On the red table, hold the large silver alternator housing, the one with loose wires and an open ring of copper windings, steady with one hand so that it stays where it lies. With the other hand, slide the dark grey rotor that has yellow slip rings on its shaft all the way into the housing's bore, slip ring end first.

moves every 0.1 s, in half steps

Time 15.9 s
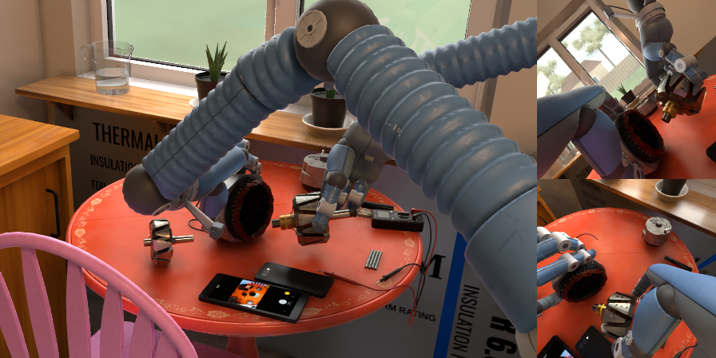C523 R532648548462580453504552585059t525517698i524633700m511571602r481569590e657539512 L488646563515578561459561432127t526496698i537337700m507349699r478349694e526540460

R495484478484546503500e474506490
R495486478483546504500
R492484478484548505500
R490484478482548507500
R486486476482548507500
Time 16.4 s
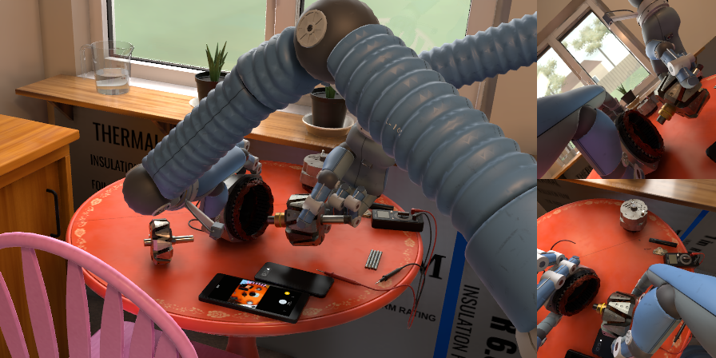C523 R529648543445573460532563571058t526518698i524634700m511571602r481569590e654536509 L488646563514578561459561432127t526496698i537337700m507349699r478349694e526540460

R483488473483546508500
R480490475486546508500
R481488477489540509500
R482486478491532508500
R492488486
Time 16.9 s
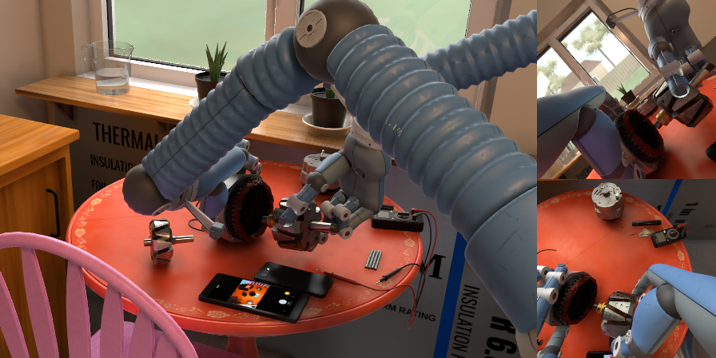C523 R524648539433567469546571554058t527519698i524635700m511571602r481569590e650534504 L488646563515578561459561432127t526496698i537337700m507349699r478349694e526540460

hold
hold
hold
hold
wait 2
R504484499
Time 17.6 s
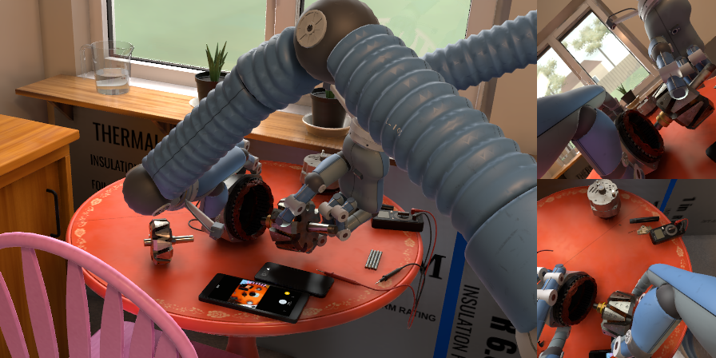C523 R523648538431566470547572551058t527519698i524635700m511571602r481569590e649534504 L488646563514578561459561432127t526496698i537337700m507349699r478349694e526540460

R506480501
hold
R507480499
Re493518508
hold
hold
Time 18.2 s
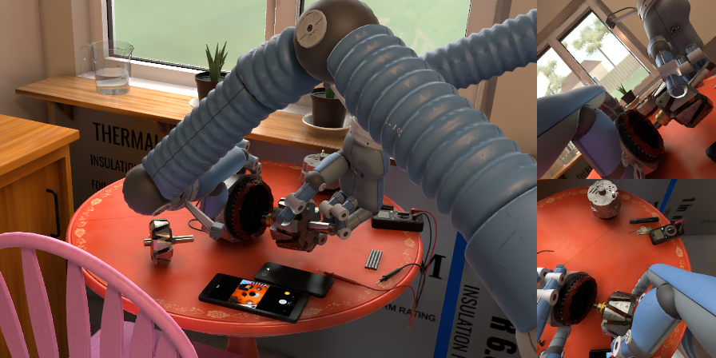C523 R523647538431566470547572551058t527519698i524635700m511571602r481569590e649533504 L488646563514578561459561432127t526496698i537337700m507349699r478349694e526540460

hold
R516484510503494503500
R526484520504484502500
R536486532508472504500e530532547
R540488540514462504500e534536552
R537490542519458505500e533536548
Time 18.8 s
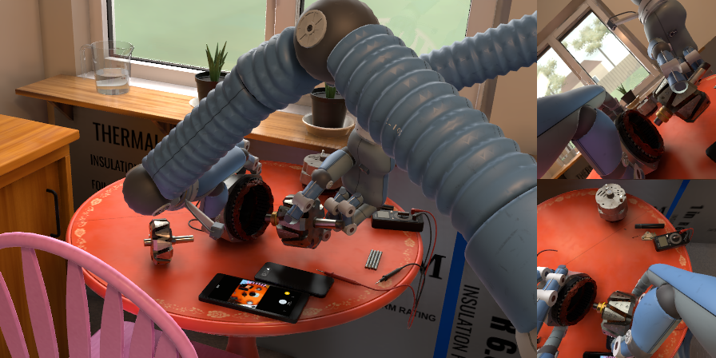C523 R527647542435567464541571558058t527520698i524635700m511571602r481569590e654535508 L488646563514578561459561432127t526496698i537337700m507349699r478349694e526540460

R531488539522456505500
R528488534525456506500
R524488530526456507500
R520488528529456507500
R520490528529456507500
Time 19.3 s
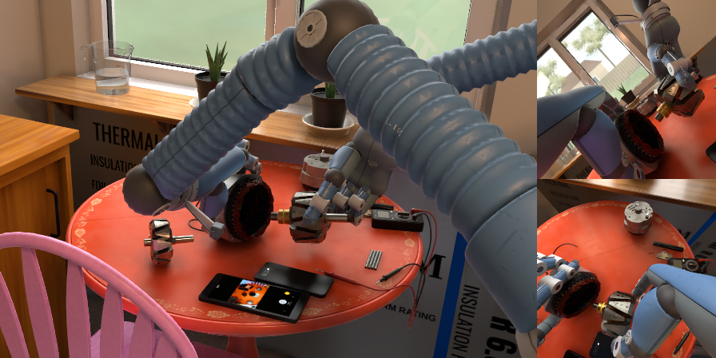C523 R532648548446571455518562576058t527519698i524635700m511571602r481569590e660538514 L488646563514578561459561432127t526496698i537337700m507349699r478349694e526540460

R517490527527458509500
R516490526526458510500
R514488527527458512500
R512488524527458514500
R510488522527458514500e534546539
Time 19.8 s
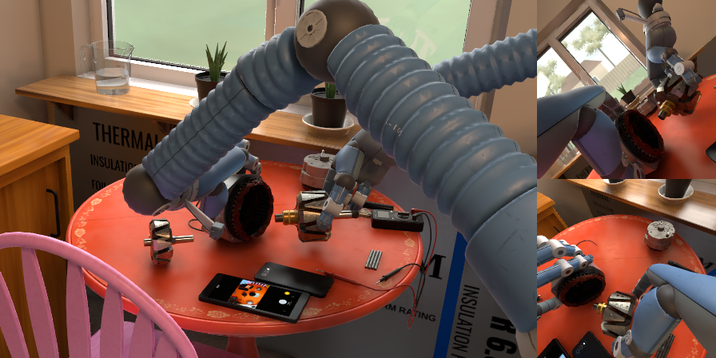C523 R534650553456577453491548587058t526519698i524635700m511571602r481569590e665541519 L488646563514578561459561432127t526496698i537337700m507349699r478349694e526540460

R510488522525458516500e537552542
R509492521524458517500
R510492522523460520500
R508492519523460520500
R508492519523460520500
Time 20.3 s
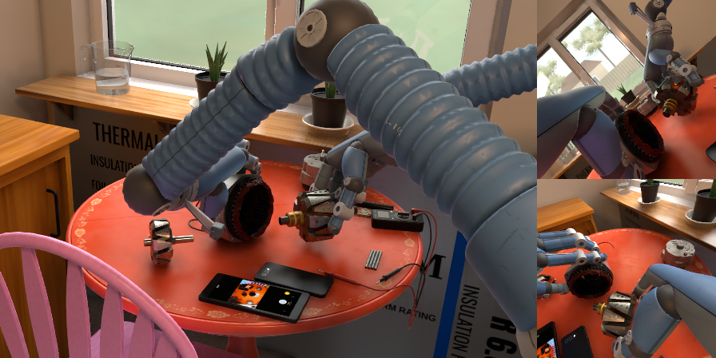C523 R535651557462580454465534587058t526519698i524635700m511571602r481569590e673548525 L488646563514578561459561432127t526496698i537337700m507349699r478349694e526540460

R507492518523458520500
R507494518522458521500
R507498518522458521500
R507500515519460521500
R506502511514472517500
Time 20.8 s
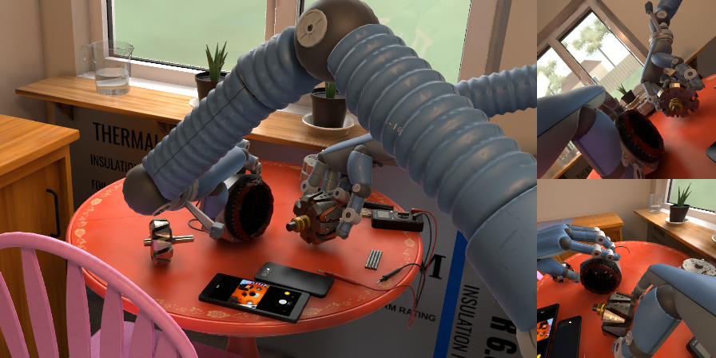C523 R536653560467584456438516577058t524518698i524634700m511571602r481569590e681561532 L488646563514578561459561432127t526496698i537337700m507349699r478349694e526540460

R506502508507484512500
hold
R503492500
hold
hold
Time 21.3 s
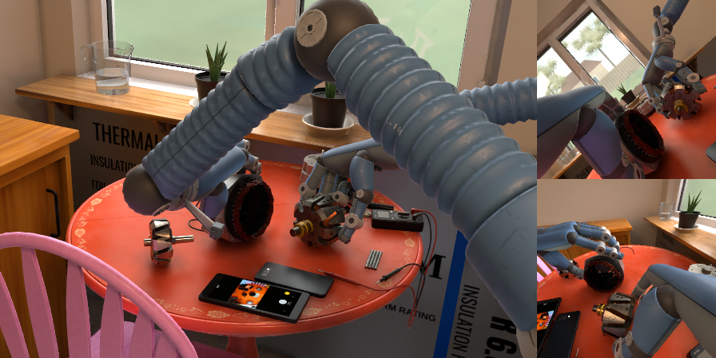C523 R536656562467584457430508571059t523517698i524633700m511571602r481569590e683567534 L488646563514578561459561432127t526496698i537337700m507349699r478349694e526540460

hold
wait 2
R505484496
R503484495
Re491528502
hold
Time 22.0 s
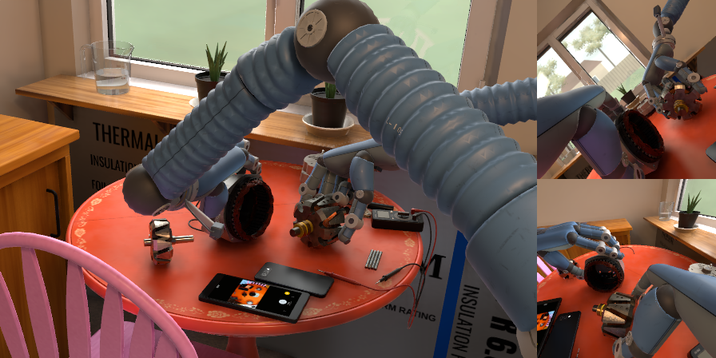C523 R536656562466584457430508571059t523517698i524633700m511571602r481569590e683567534 L488646563514578561459561432127t526496698i537337700m507349699r478349694e526540460

hold
hold
hold
R501494494502502496500t502513499i502483499
R499494493507504492500t501500500i500499500
R498496491511506488500t500499500i500502500
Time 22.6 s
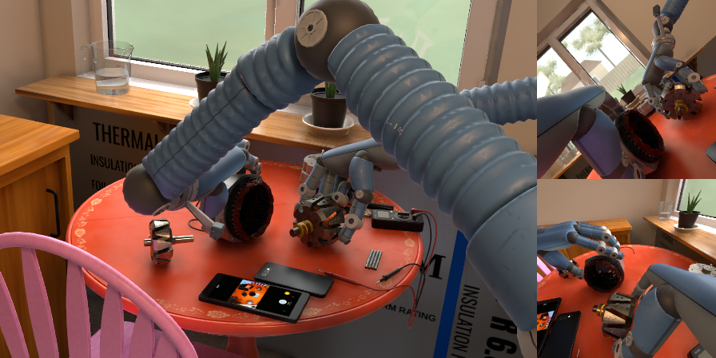C523 R536656561467584458431509571061t523516698i524633700m511571602r481569590e682566533 L488646563514578561459561432127t526496698i537337700m507349699r478349694e526540460

R501500492514506486500t501498500i500503500
R505512493515506483500t501498500i500502500
R509518498513506484500
R511518504510504487500
R512512506508504491500
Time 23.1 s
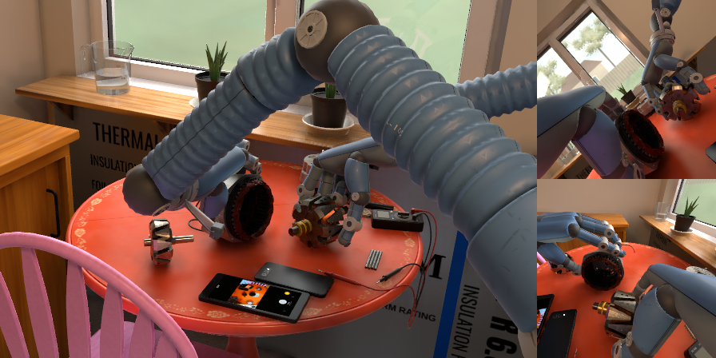C523 R536657561473590466434509575066t523513698i524638700m511571602r481569590e675556529 L488646563514578561459561432127t526496698i537337700m507349699r478349694e526541460

R511506504505502493500
Rt500499500i500498500m500500501r500500501
hold
hold
hold
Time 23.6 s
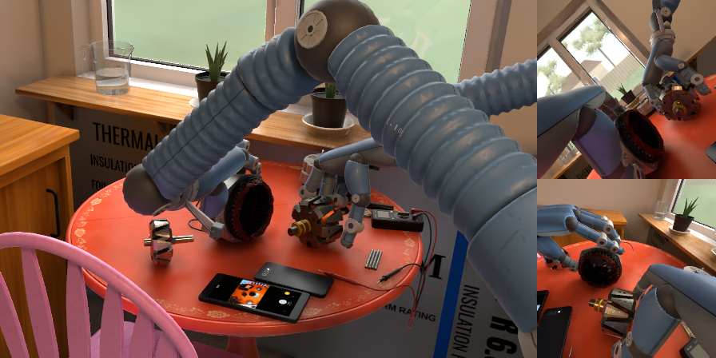C523 R537658562476592468435509576065t523512698i524636700m511572602r481569591e674554527 L488646563514578561459561432127t526496698i537337700m507349699r478349694e526541460

hold
Rr500499501
hold
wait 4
R502498499t503502500i502501500m500498509r500498507
R500500500500498500500t503505500i502497500m500499517r500497515
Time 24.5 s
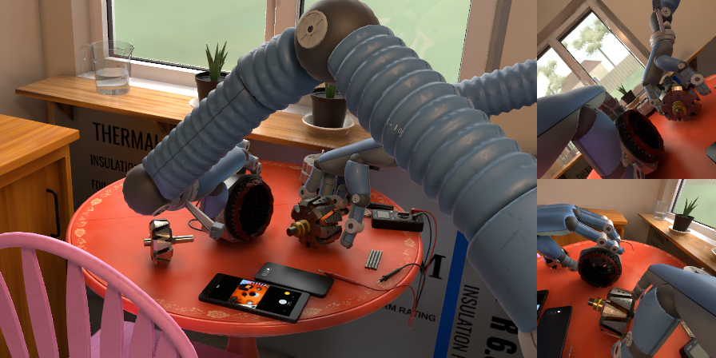C523 R537658563476592468435509576064t525513698i525636700m511570608r481566595e674554527 L488646563514578561459561432127t526496698i537337700m507349699r478349694e526541460

hold
Rt501505500i501496500
Rt501500500i500496500m500500502
Rt501503500
Rt501514499i501488499m500500498r500500498
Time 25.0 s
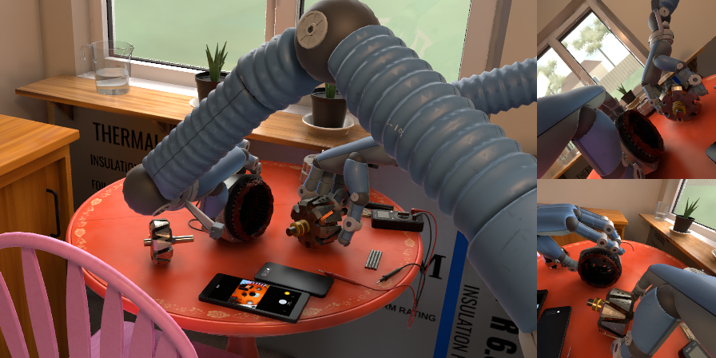C523 R537658563477592469435509575059t526516698i526633700m511570618r481565605e673554527 L488646563514578561459561432127t526496698i537337700m507349699r478349694e526541460

Rt501524498i502479498m500500495r500500495
R503502495t501527498i503476498
R503488495497502503500t500530497i503475497m500500495r500501496e499520506
R501472492497506503500i503476497m500500495r500501496e497508503
R499462486492516499500t500529496m500500495r500501496
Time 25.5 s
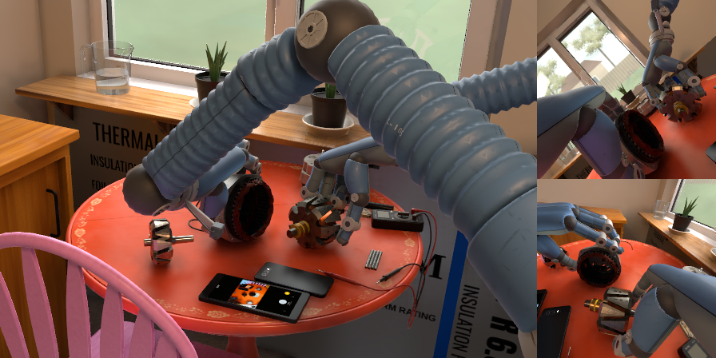C523 R538658563477592469436510576047t525525698i526626699m511570610r481566596e673553527 L488646563514578561459561432127t526496698i537337700m507349699r478349694e526541460

R498458481488528494500i504478497m500500495r500501496
R498456476485536491500t503522497i504477497m500500495r500501496
R497458474484542490500t504524496i503476496m500500495r500501496
R497468474481544489500t502517497i503477496m500501497r500502497
R497468477483544491500t501518497i503476496m500502498 L504496499
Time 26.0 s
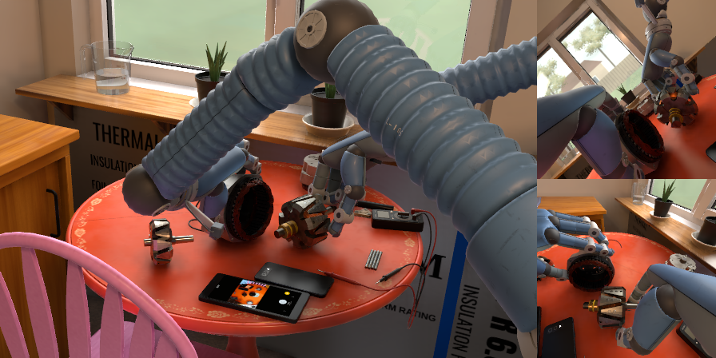C523 R538654559475590465458523588025t526541696i527614699m511571602r481569590e668543521 L488646563515578561459561432127t526496698i537337700m507349699r478349694e526541460

R500464477481544492500t501520496i503476495e460484473
R497464477481544495500t503517496i503479495
R499480473481544495500t502510498i502490498
R500482477481544495500t501509499i501491499 Lt502497500i499503501
R500486474479544496500t501507499i501493499 L503496497
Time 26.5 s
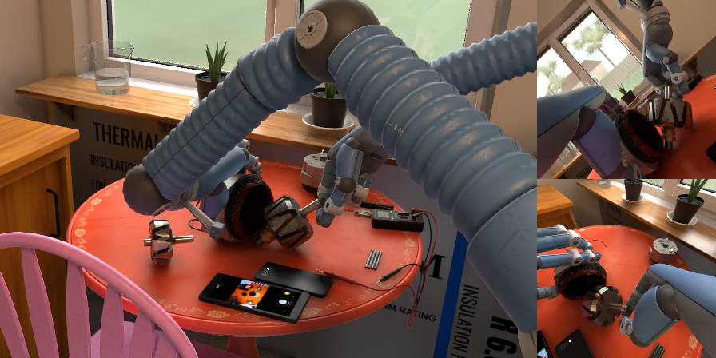C523 R536649554467586462487536593000t528564692i531587694m511572601r481569590e662536515 L488646563514578561459561432128t526497698i536337700m507349699r478349694e526541460

R497490471479544496500t501508499i501493499
R496494473479544496500t498488505i497514505m500498518r501495516
R497498477485532497500t498491505i498511505
Rt498495504i498507504r500498512
Rt500502501i500499501
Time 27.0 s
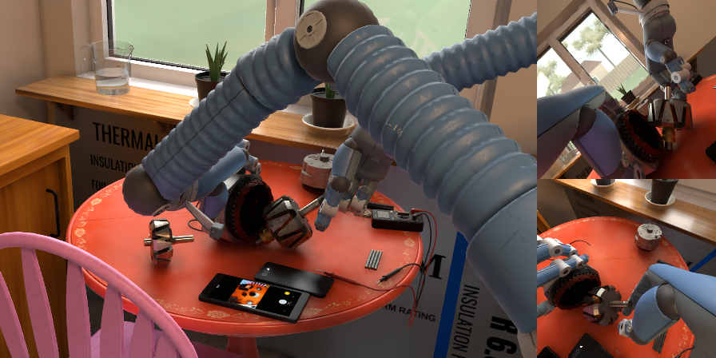C523 R535648550459583462509545589000t526557698i529597700m511570619r482564606e657534510 L488646563515578561459561433128t527497698i536337700m507349699r478349694e526541460

Rt500505500i500495500
Rt500505500i501494500
R503496497500500500500 Lt500496501i501503501
Rt500504500i501495500
R507496499t500492500i499504500
